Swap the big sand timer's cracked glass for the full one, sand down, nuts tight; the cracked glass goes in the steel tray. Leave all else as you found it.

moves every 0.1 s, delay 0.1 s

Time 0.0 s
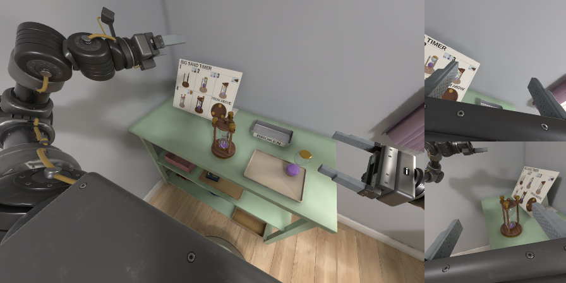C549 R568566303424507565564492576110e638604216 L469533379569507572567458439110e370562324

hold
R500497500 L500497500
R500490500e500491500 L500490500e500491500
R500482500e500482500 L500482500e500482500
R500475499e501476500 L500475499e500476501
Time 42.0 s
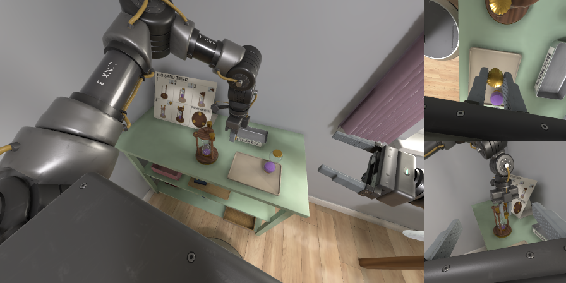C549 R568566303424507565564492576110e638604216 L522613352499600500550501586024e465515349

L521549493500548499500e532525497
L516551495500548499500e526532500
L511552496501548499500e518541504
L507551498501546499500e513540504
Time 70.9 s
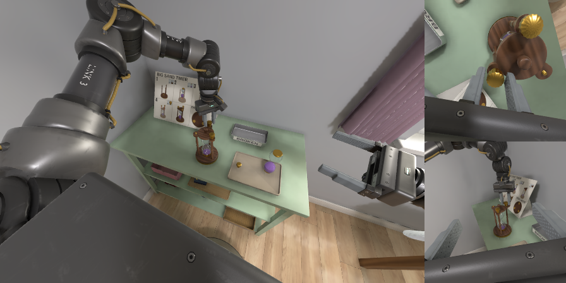C549 R568566303424507565564492576110e638604216 L495613378500600500407500463032e444519353

hold
hold
L499500500500499500468
hold
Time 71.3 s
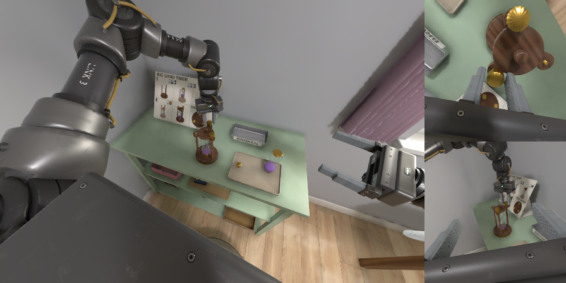C549 R568566303424507565564492576110e638604216 L495613378500600500403500475032e445517352

L500500499500500500500
hold
hold
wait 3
L500500499500477500500
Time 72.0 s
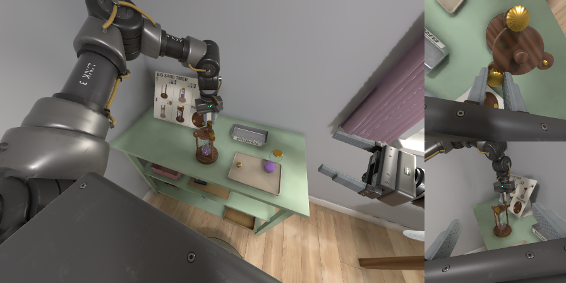C549 R568566303424507565564492576110e638604216 L495613378500600500403500475024e444517352

L500500499500454500500
L500500499500441500500
L500500499500441500500
L500500499500441500500
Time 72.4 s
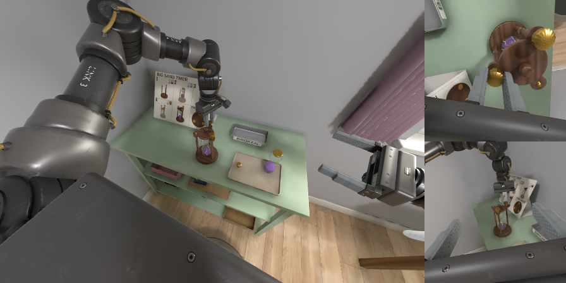C549 R568566303424507565564492576110e638604216 L495613378500600500436500423024e443520353

L500500499500440500500
L500500500500439500500
L500500500500440499500e498500500
L500500500500441499500
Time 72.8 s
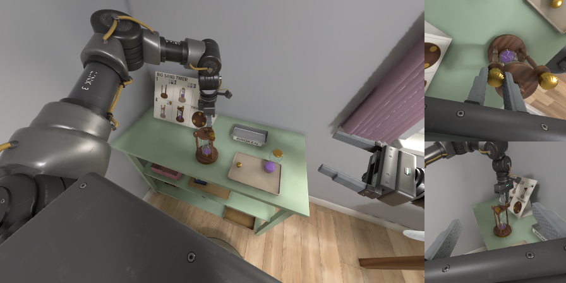C549 R568566303424507565564492576110e638604216 L495613378500600500514500401024e442525355

L500500500500441500500e500500500
L500500500500441500500e501500500
L500500500500440500500
L500500500500440500500e501499500
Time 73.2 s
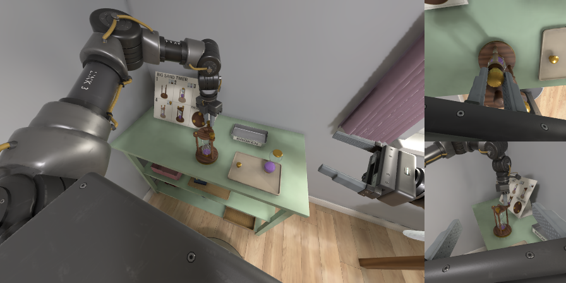C549 R568566303424507565564492576110e638604216 L495613378500600500583500444024e442525355

L500500500500441500500
L500500500500441500500e501497499
L500500500500440500500e501498499
L500500500500441500500
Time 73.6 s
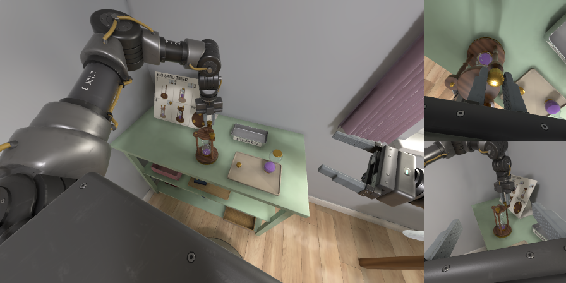C549 R568566303424507565564492576110e638604216 L495613378500600500597500524024e442525355

L500500500500441500500e500499500
L500500500500441500500
L500500500500441500500e500500500
L500500500500440500500e499498499
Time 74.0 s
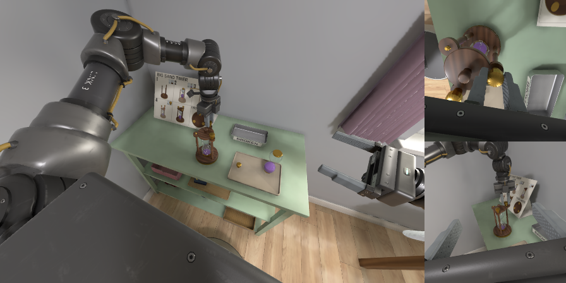C549 R568566303424507565564492576110e638604216 L495613378500600500548500588024e442525355

L500500500500440500500
L500500500500440500500e500500500
L500500500500441500500e499500500
L500500500500441500500e500496499
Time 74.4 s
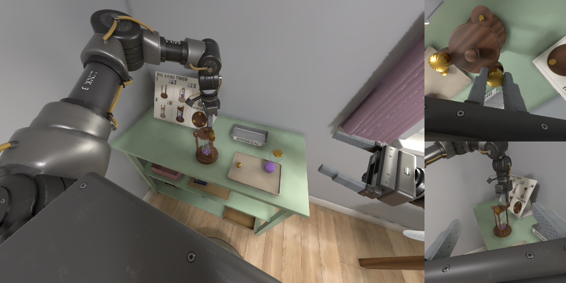C549 R568566303424507565564492576110e638604216 L495613378500600500467500594024e442525355

L500500500500441500500
L500500499500441500500e498504501
L500500499500444500500
L500500499500463500500
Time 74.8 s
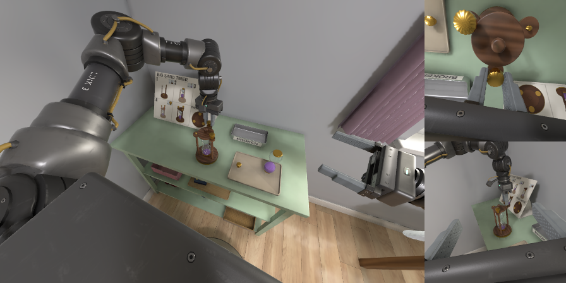C549 R568566303424507565564492576110e638604216 L495613378500600500408500539024e442525355

hold
hold
L500500499500500500500
hold
hold
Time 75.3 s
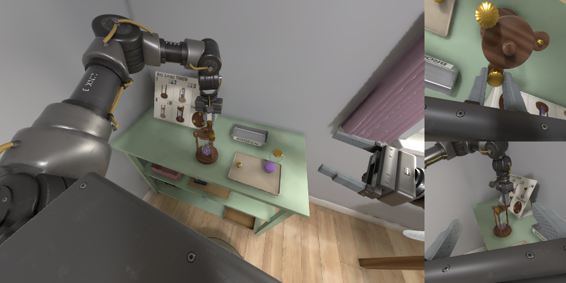C549 R568566303424507565564492576110e638604216 L495613378500600500401500517024e441527355

L500500499500501500510
L500500499500501500508
hold
L500500500500500500500
L500500500500512500500
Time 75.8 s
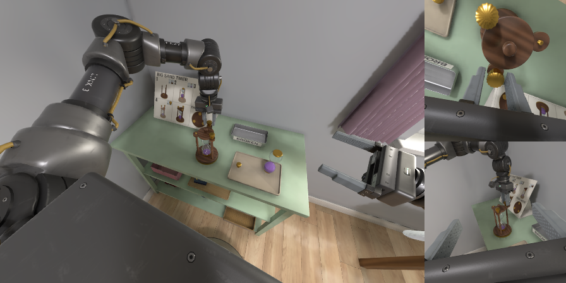C549 R568566303424507565564492576110e638604216 L495613378500600500402500518032e441527356

L500500500500532500500
L500500500500548500500e502490497
L499500500500555500500
L500499500500556500500
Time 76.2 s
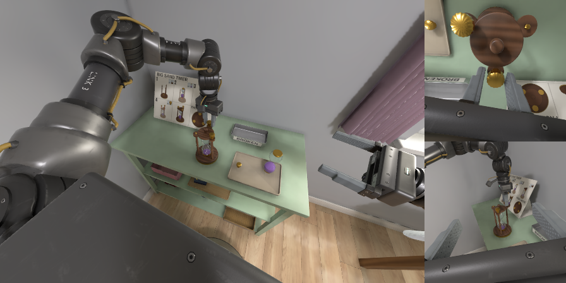C549 R568566303424507565564492576110e638604216 L495613378500600500421500561032e442525355

L500499500500556500500e503490497
L500499500500555500500
L500500500500555500500
L500500500500555500500
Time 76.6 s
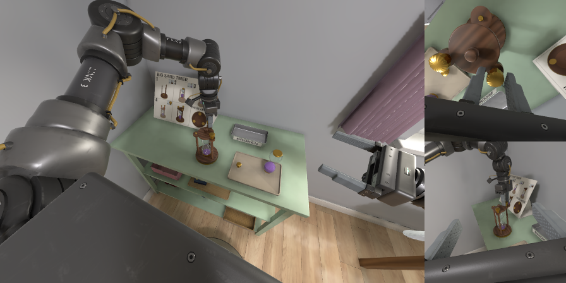C549 R568566303424507565564492576110e638604216 L495613378500600500487500599032e443521354

L500500500500555500500e500497499
L499500500500555500500
L499500500500555500500e498501500
L500500500500544500500
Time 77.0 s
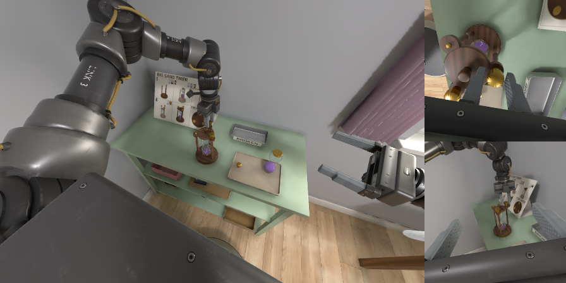C549 R568566303424507565564492576110e638604216 L495613378500600500560501580032e444520353

L501500500500523500500
hold
hold
L500500500500500499468
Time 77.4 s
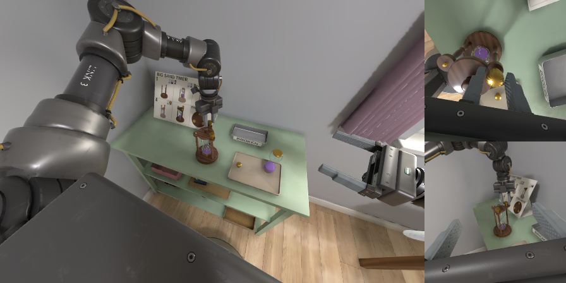C549 R568566303424507565564492576110e638603216 L495613378500600500581501558032e444520353

hold
L499500500500500500500
hold
hold
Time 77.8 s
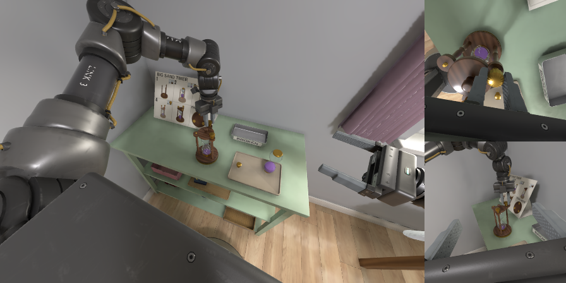C549 R568566303424507565564492576110e638604216 L495613378500600500581500558024e444520353

hold
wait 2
L500499500500479500500
L500499500500457500500
L500499500500447500500
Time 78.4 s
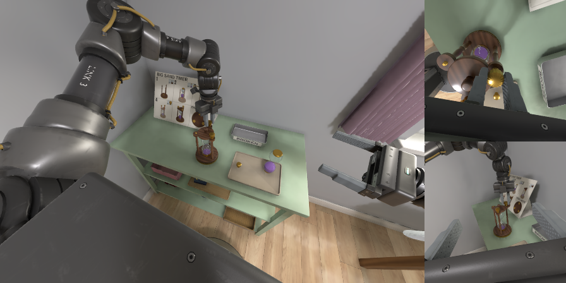C549 R568566303424507565564492576110e638603216 L495613378500600500575500566024e443520354

L500499500500446500500e498508503
L500499500500445500500
L500499500500445500500e499506502
L500499500500446500500e502500500
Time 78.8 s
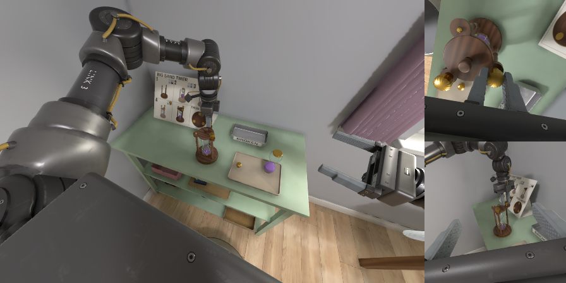C549 R568566303424507565564492576110e638604216 L495613378500600500509500600024e442525355

L500499500500446500500
L500499500500445500500e501497499
L500499500500445500500e501497499
L500499499500445500500
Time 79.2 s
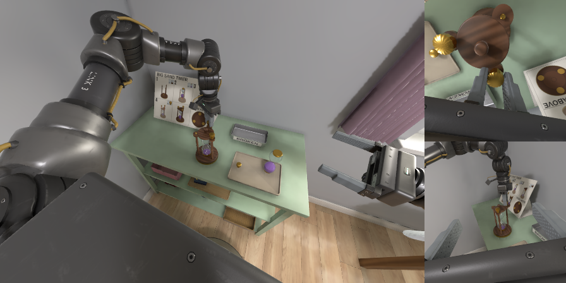C549 R568566303424507565564492576110e638604216 L495613378500600500437500578024e442525355

L500499499499449500500
L500498500499467500500
L500495500500487500500
hold
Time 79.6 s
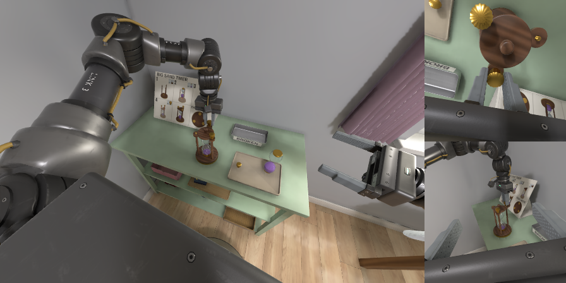C549 R568566303424507565564492576110e638604216 L495613378500600500403500523024e441527355

L500497499
hold
hold
hold
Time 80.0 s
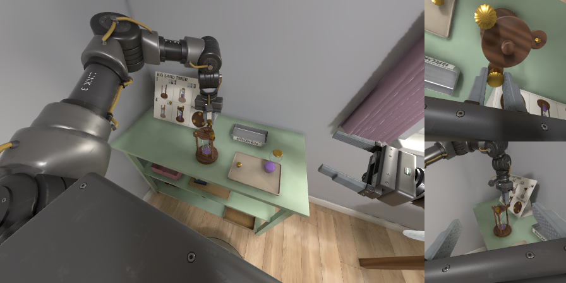C549 R568566303424507565564492576110e638604216 L495611378500600500402500521024e441526355

L504497498500510500500e504493498
L509495496500520500500e508490497
L517500492500532500500e516493498
L525509489500540500500e523499499
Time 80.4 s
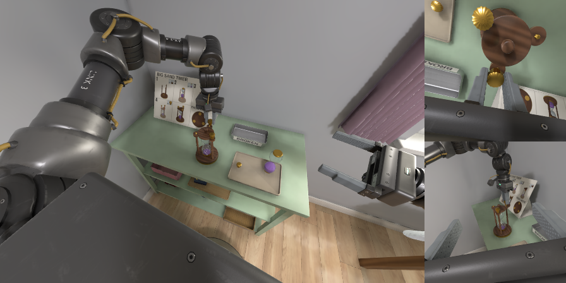C549 R568566303424507565564492576110e638604216 L497611378500600500406500534024e443524355

L529516488500546500500e528502499
L529518488500546500500
L529519488500547500500
L528519488500547500500
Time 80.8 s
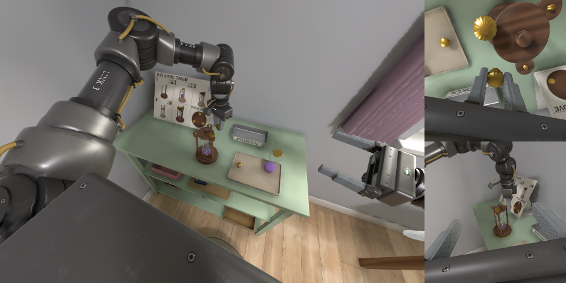C549 R568566303424507565564492576110e638604216 L507616373500600500441500581024e453524354

L527520488500547500500e530504495
L527521489500547499500e530504494
L526522489500547499500
L525523489500547500500e527516496
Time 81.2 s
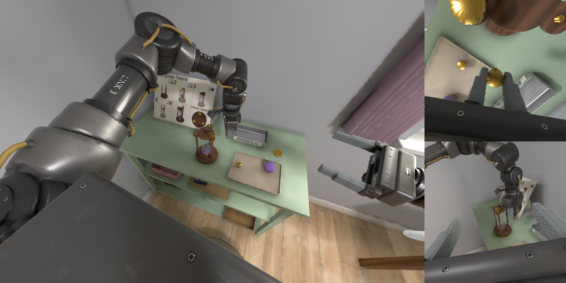C549 R568566303424507565564492576110e638604216 L519624368500600500504500600024e466527352

L524524490501546500500e526520496
L523526490501547500500e524522496
L522527491500547499500e524519494
L520528492500547499500e521524495
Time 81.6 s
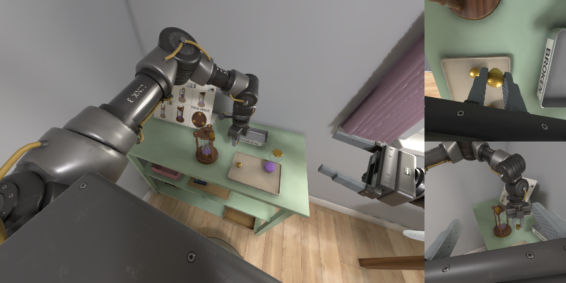C549 R568566303424507565564492576110e638604216 L529635364500600500565500576024e477534351

L517530493500547500500e517527496
L513532493500546500500e515528496
L508532496500544500500e512527497
L504530498501538499500e506525498
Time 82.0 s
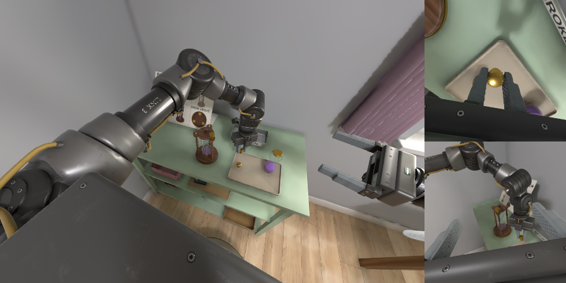C549 R568566303424507565564492576110e638603216 L536647361500600499598500520024e485544348

Re499500500 L502524499501524499500e503523499
L500518500500510500500e501518498
L500510500500502500500
L500502501
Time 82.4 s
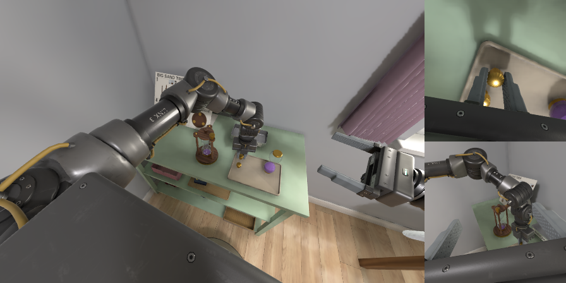C549 R568566303424507565564492576110e638604216 L537658361500600500599500483024e487554348

hold
hold
hold
L500500500500500500518
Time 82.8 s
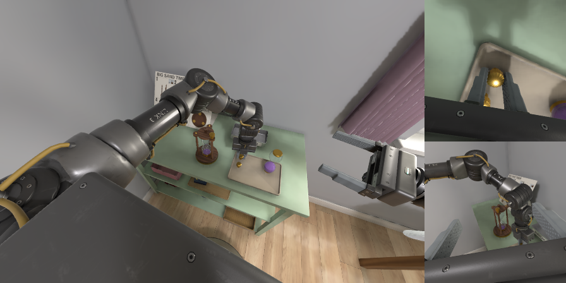C549 R568566303424507565564492576110e638604217 L537658361500600500599500483024e487554348

hold
hold
hold
L500491500500510500500
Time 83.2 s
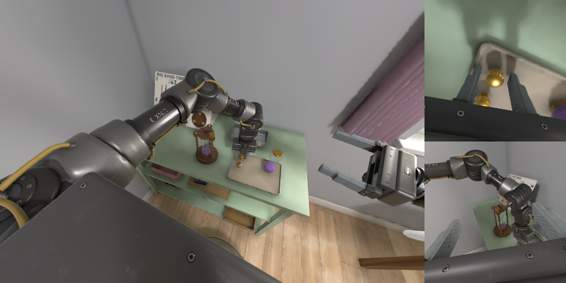C549 R568566303424507565564492576110e638604217 L537658361500600500599500483042e487554348

L499473500500527500500
L498458500500541500500e494465502
L496453499500548500500e490459502
L493452499500549500500e490457500
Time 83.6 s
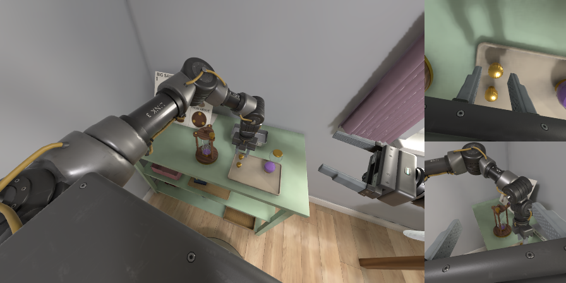C549 R568566303424507565564492576110e638604216 L537649361500600500588500453042e486546348

L489453500500549500500e486459500
L486455499500549500500e482462500
L481457499499549501500
L476458499499549501500e474464499
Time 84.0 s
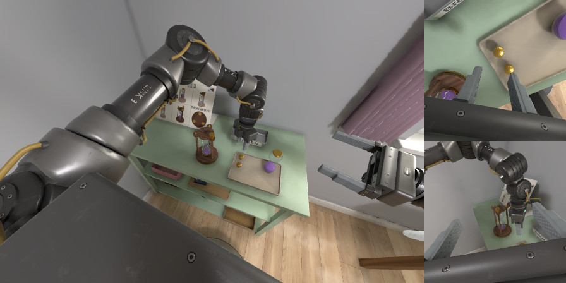C549 R568566303424507565564492576110e638604216 L533630360501600501537500407042e480529348

L471461498500549500500e468467500
L466466498500549500500e464471501
L462470498500549500500e461476501
L460475498499549501500e460479500
